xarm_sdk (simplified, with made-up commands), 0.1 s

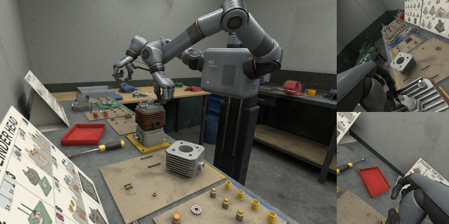R 528 -327 237, 0 0 -100, 100 -10 0, 9, tips 17 28 107, 26 64 109, 6 43 74, -13 40 67. L 512 -5 182, 0 1 -100, 0 -100 -1, 0, tips 15 -43 104, 24 -51 107, 6 -44 65, -13 -42 58. Base. Camera 977 583 379, -62 -73 -29, -77 64 4
right.set_servo_cartesian([528.3, -326.5, 236.9, -179.8, 0.1, 84.4])
right.set_gripper_position(81)
right.move_thumb(17.4, 28.3, 107.3)
right.move_index(25.6, 64.5, 108.7)
right.move_middle(5.6, 43.3, 74.4)
right.move_ring(-13.1, 40.2, 66.6)
left.set_servo_cartesian([511.9, -5.3, 181.6, -179.7, 0.0, 0.2])
left.set_gripper_position(0)
left.move_thumb(14.6, -42.8, 104.5)
left.move_index(24.3, -50.6, 107.3)
left.move_middle(5.6, -44.4, 64.7)
left.move_ring(-13.5, -42.0, 57.6)
base.move(0.0, 0.0, 0.0)

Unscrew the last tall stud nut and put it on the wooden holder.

right.set_servo_cartesian([528.8, -327.1, 236.3, -179.7, 0.0, 84.4])
right.move_thumb(17.5, 27.4, 107.3)
right.move_index(25.7, 64.4, 108.8)
right.move_middle(5.6, 43.5, 74.1)
right.move_ring(-13.2, 40.2, 66.1)
left.set_servo_cartesian([515.5, -7.7, 179.4, -180.4, -0.2, -17.8])
left.set_gripper_position(83)
left.move_thumb(15.6, -26.8, 107.5)
left.move_index(26.3, -65.6, 109.3)
left.move_middle(5.6, -43.4, 73.7)
left.move_ring(-13.5, -39.4, 63.7)
